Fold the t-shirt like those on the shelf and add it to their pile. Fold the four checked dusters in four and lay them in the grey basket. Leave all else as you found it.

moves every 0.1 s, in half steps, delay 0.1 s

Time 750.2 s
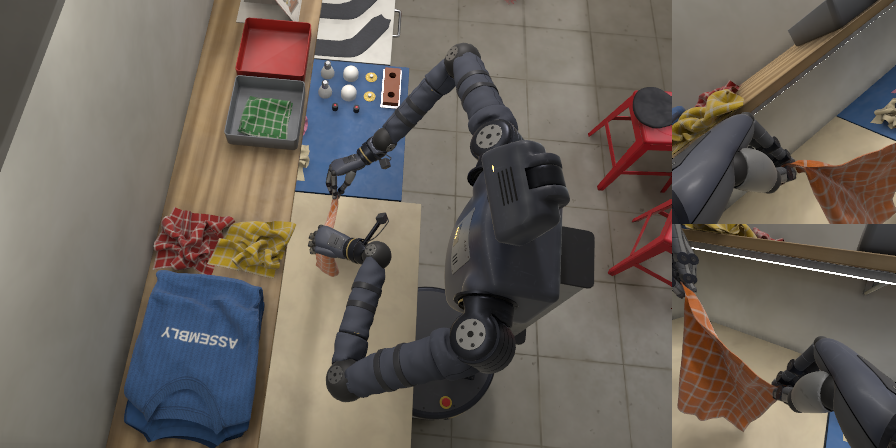C567 R504889436478582448404471495000t515542625i521552626m504548626r488547621l472549610e586803492 L493867390470592525586537466000t513463626i519451625m505453624r487453622l473451609e510831290

R489470507518488510500 L496508492503500503500
R488468504518490510500 L498508493503500503500
R490466503518490510500 L498508493
R492466504517490512500 L498506493501500503500
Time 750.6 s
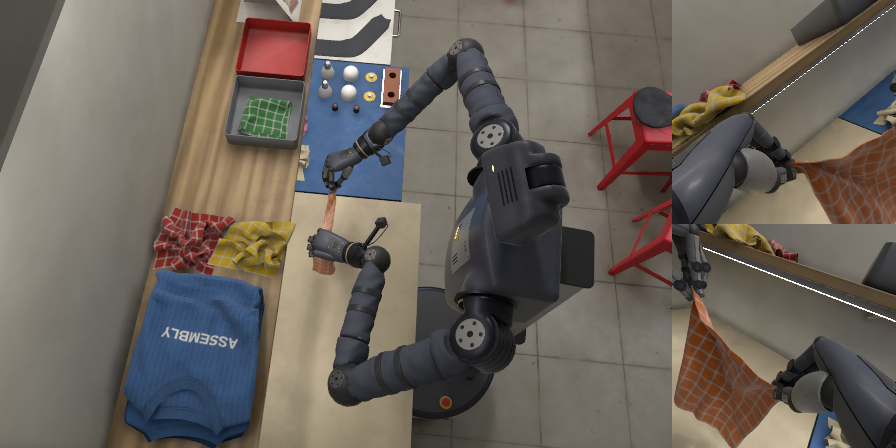C567 R501883438476587457408466483000t514542625i521552626m504548626r488547621l472549610e588799493 L492869388468591526586539467000t513463626i519451625m505453624r487453622l473451609e511831288

R490468503515492511500 L498506493
R492472504513494511500e509490503 L498506495501500503500
R492474504511494510500 L498506495
R493474502509494510500 L498504495502502501500
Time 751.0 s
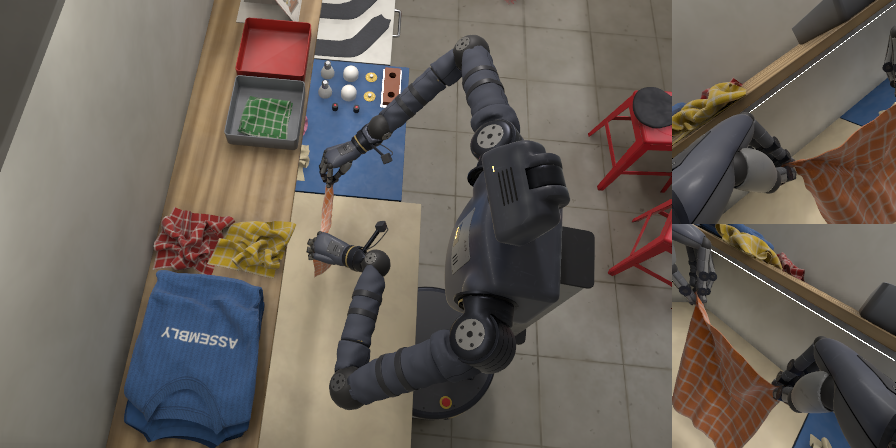C567 R499876440471589466412461473000t514542625i521552626m504548626r488547621l472549610e591797494 L492870387467590527585541467000t513463626i519451625m505453624r487453622l473451609e512832286

R496480501508496507500 L499502496502502501500
R496486501506498506500 L499502497501500503500
R498492499505498504500
hold
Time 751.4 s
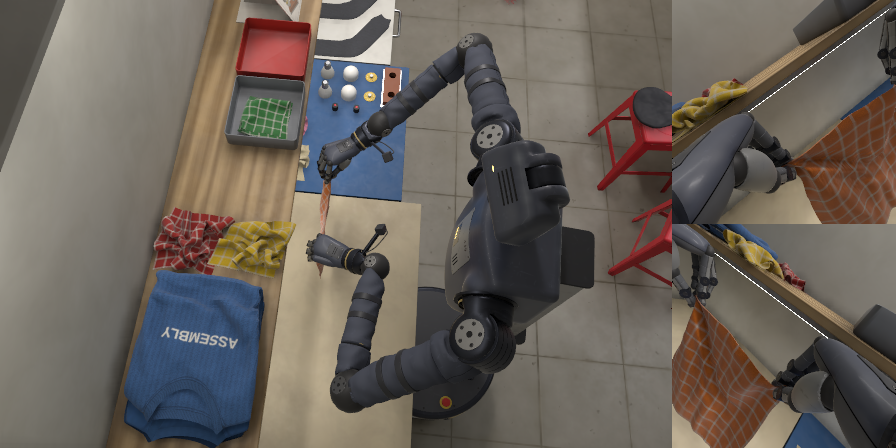C567 R498872440467590471415458467000t514542625i521552626m504548626r488547621l472549610e593796494 L491871386466590528584542467000t513463626i519451625m505453624r487453622l473451609e513832284

hold
R500500500
hold
hold
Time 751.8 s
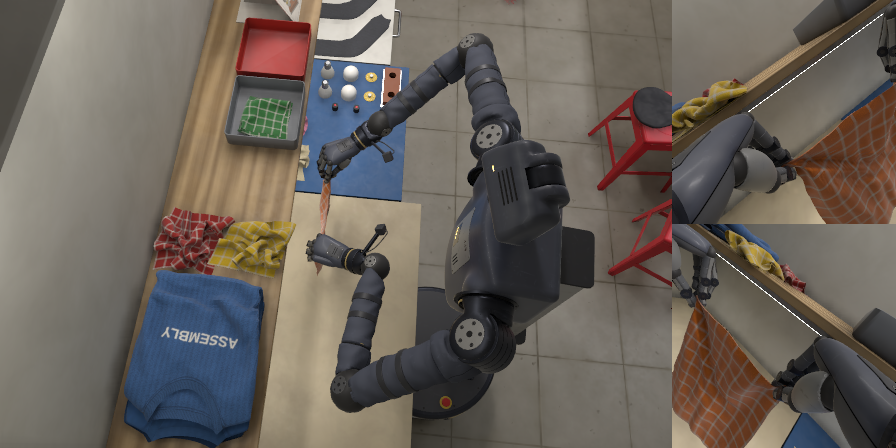C567 R498871440466590472416458466000t514542625i521552626m504548626r488547621l472549610e593796494 L491871386466590528584542467000t513463626i519451625m505453624r487453622l473451609e513832285

hold
hold
hold
hold
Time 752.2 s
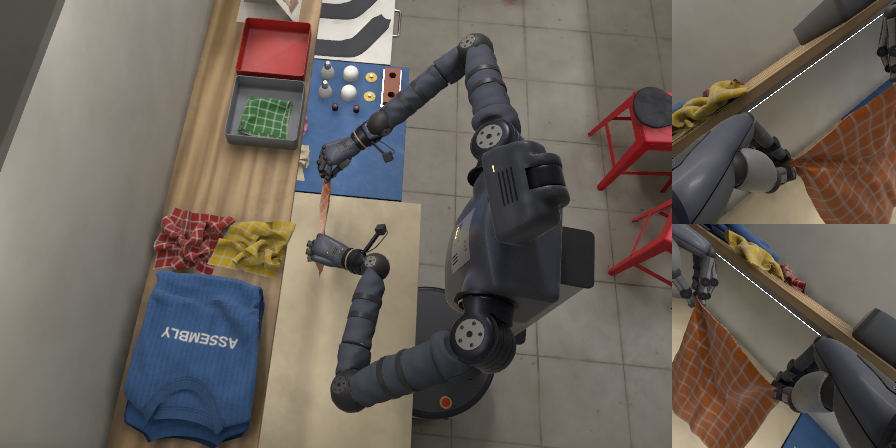C567 R498871440466590472416458466000t514542625i521552626m504548626r488547621l472549610e593796494 L491871386466590528584542467000t513463626i519451625m505453624r487453622l473451609e513832285

hold
hold
hold
hold
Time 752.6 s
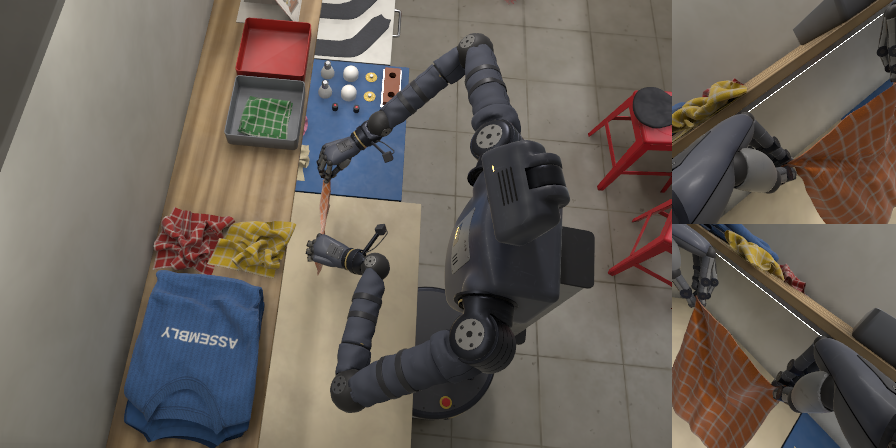C567 R498871440466590472416458466000t514542625i521552626m504548626r488547621l472549610e593796494 L491871386466590528584542467000t513463626i519451625m505453624r487453622l473451609e513832285

hold
hold
hold
hold
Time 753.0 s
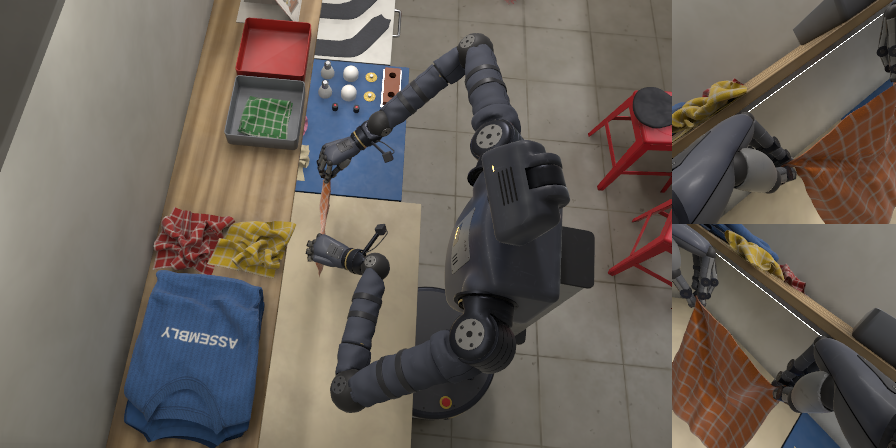C567 R498871440466590472416458466000t514542625i521552626m504548626r488547621l472549610e593796494 L491871386466590528584542467000t513463626i519451625m505453624r487453622l473451609e513832285

R500512500 L501512498
R502528501502500501500 L501528496497498501500e503506503
R501538503504500501500 L501538496496498501500
R501540504506502502500 L501540498496498501500
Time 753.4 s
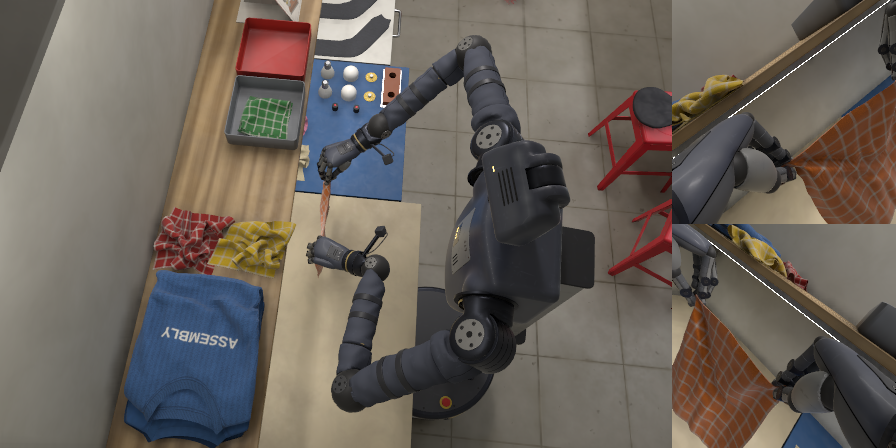C567 R498875440466590473416458466000t514542625i521552626m504548626r488547621l472549610e592798494 L491875386465590527584542467000t513463626i519451625m505453624r487453622l473451609e513833285

R501542503 L501542498496498501500
R503542503503500503500 L503542497497498503500
R508538501503500503500 L510540497497498503500e510514508
R517538499503502503500 L514536496497498503500
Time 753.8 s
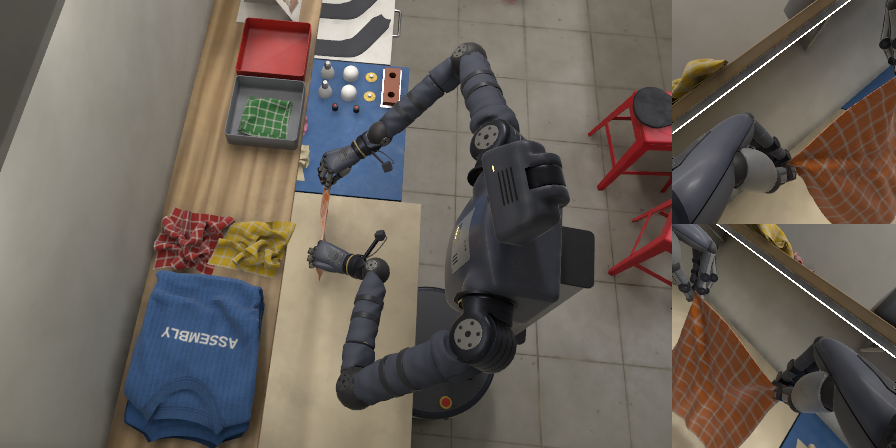C567 R498884441464590475417457465000t514542625i521552626m504548626r488547621l472549610e590803493 L492885385464590524584543467000t513463626i519451625m505453624r487453622l473451609e516836286

R525536500503504503500 L523534495
R534534499503504503500 L534534495499498504500
R539534496501504504500e505508498 L538536494498498506500
R540538495501502504500 L540538495
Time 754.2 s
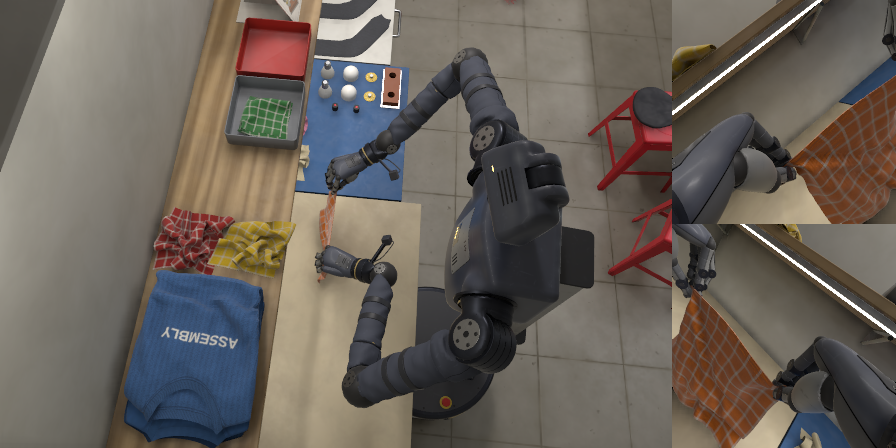C567 R504892441461590478417456467000t514542625i521552626m504548626r488547621l472549610e592807492 L497892384461590522583544467000t513463626i519451625m505453624r487453622l473451609e519840288

R539542496502502505500 L540542495501498504500
R544546496502504505500 L542546495500498506500e527524513
R546548495502504505500 L546548495498498506500e528524516
R548552495502504505500 L551550494498498506500e535528516
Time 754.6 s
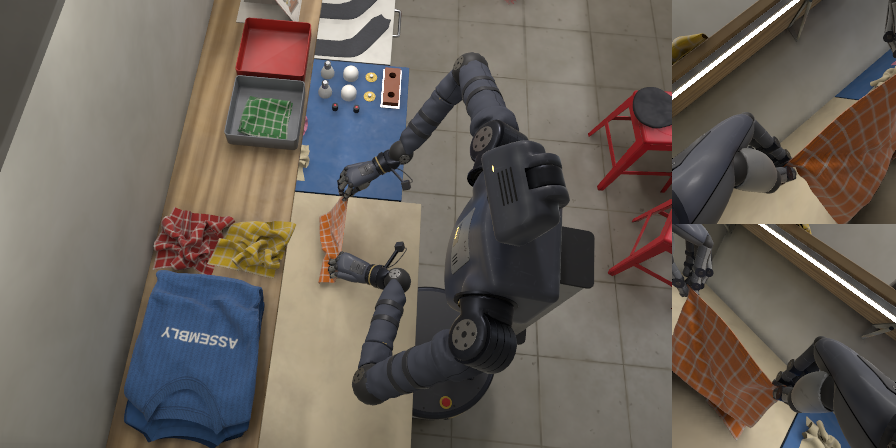C567 R513902440457588480418453468000t514542625i521552626m504548626r488547621l472549610e593810490 L506902383457588521582547468000t513463626i519451625m505453624r487453622l473451609e526846290

R553552495502504507500 L553552495498498506500e538530517
R553552493500504506500 L551552494498498506500e540528518
R551552494501504504500 L551550494498498506500e538524517
R548548495501504504500 L551548494501500504500
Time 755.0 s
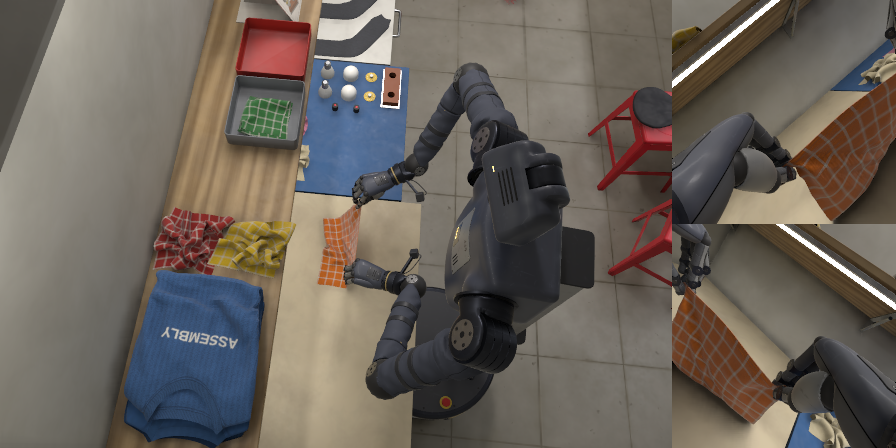C567 R524913438453586482419450470000t514542625i521552626m504548626r488547621l472549610e595817488 L518913382453586519580550468000t513463626i519451625m505453624r487453622l473451609e534852294

R548546495499504504500 L549548493501500503500
R551546494499502504500 L549546493501500503500
R551546494499502504500 L551546492501500504500
R551546494 L551544494501500504500
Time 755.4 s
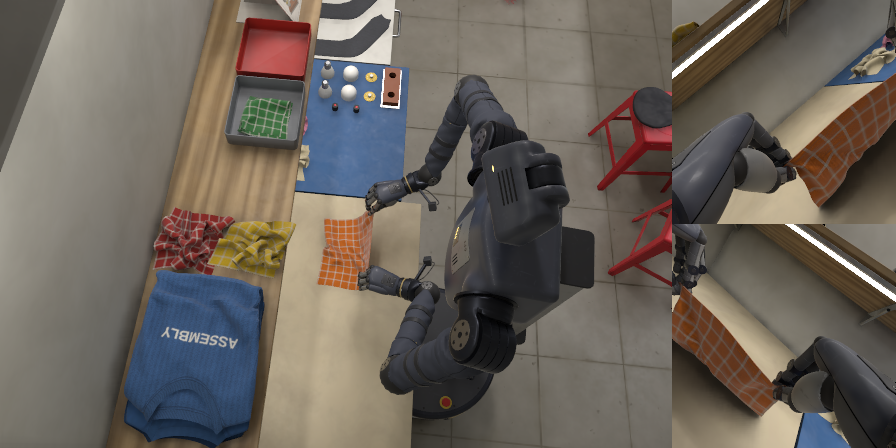C567 R535924437450585483420447473000t514542625i521552626m504548626r488547621l472549610e597825483 L528924381451585519579553469000t513463626i519451625m505453624r487453622l473451609e543857297

R548542495499502502500 L548542495501500503500e538514524
R544538496499504504500 L544538496501500503500
R535532497 L535530495501500503500
R527524496 L527524495
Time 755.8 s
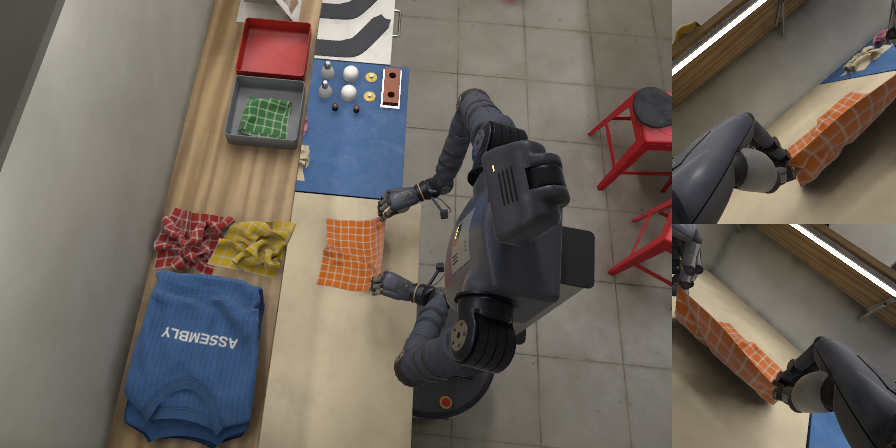C567 R545933436447583483421444475000t514542625i521552626m504548626r488547621l472549610e599832478 L539933380448583520577555469000t513463626i519451625m505453624r487453622l473451609e552861302

R514512496 L514512496
R504504499502500501500 L503504499500500500500
hold
L500500500
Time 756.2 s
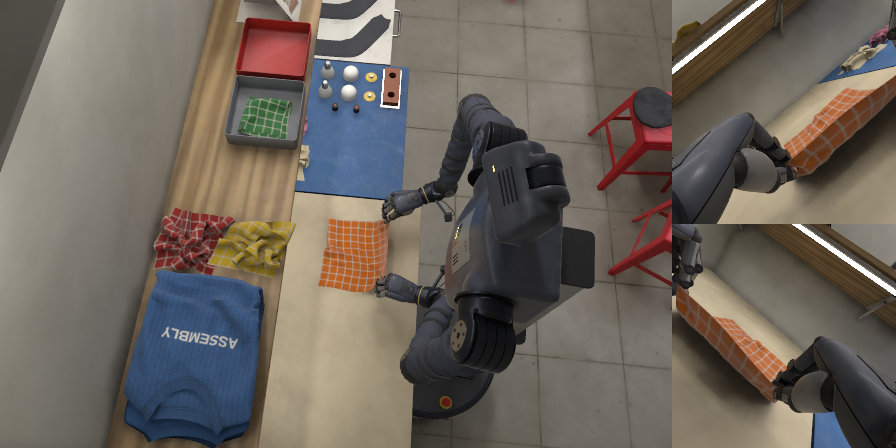C567 R548935436447583483421444475000t514542625i521552626m504548626r488547621l472549610e600835476 L541935379448583520577556469000t513463626i519451625m505453624r487453622l473451609e556862304

hold
Re511502498
Re531502496
Re541504493
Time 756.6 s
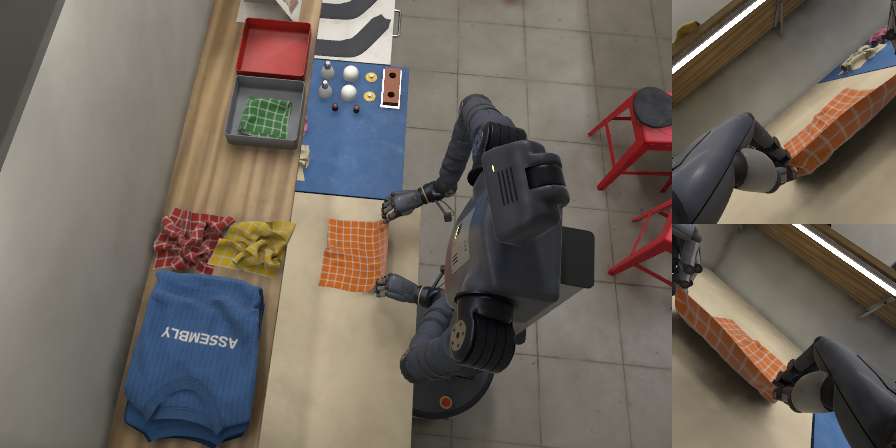C567 R548935436447583483421444475000t514542625i521552626m504548626r488547621l472549610e601835475 L541935379448583520577556469000t513463626i519451625m505453624r487453622l473451609e556862304

Re542504489
Re542506487
Re541508484
Re540508482
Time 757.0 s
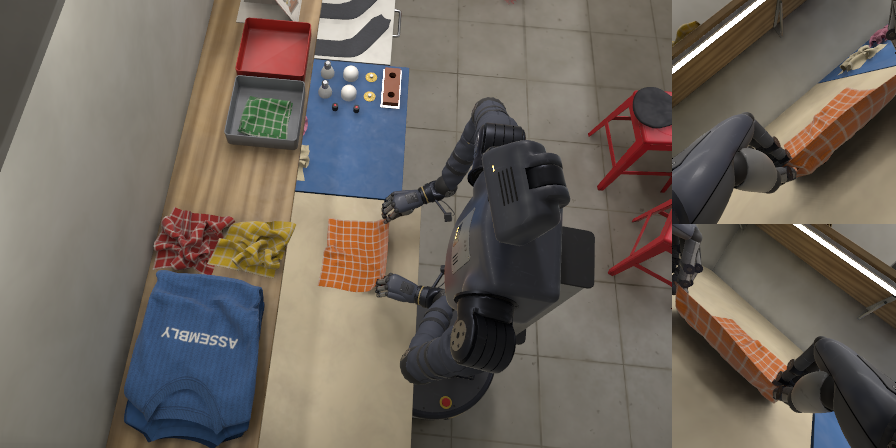C567 R548935436447583483421444475000t514542625i521552626m504548626r488547621l472549610e610836473 L541935379448583520577556469000t513463626i519451625m505453624r487453622l473451609e556862304

R500498500e538508481
Re537508479
Re536510476
Re536510474
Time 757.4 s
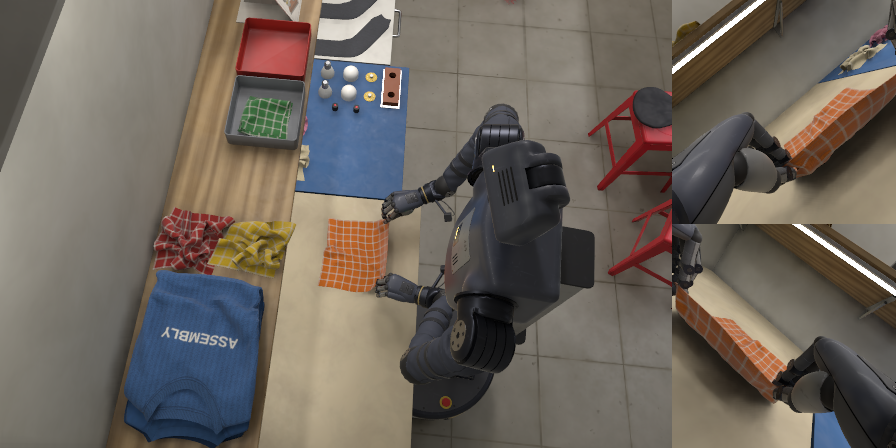C567 R548935436447583483421444475000t514542625i521552626m504548626r488547621l472549610e619837469 L541935379448583520577556469000t513463626i519451625m505453624r487453622l473451609e556862304

Re535512472
Re531512470
Re529512470
Re528512467
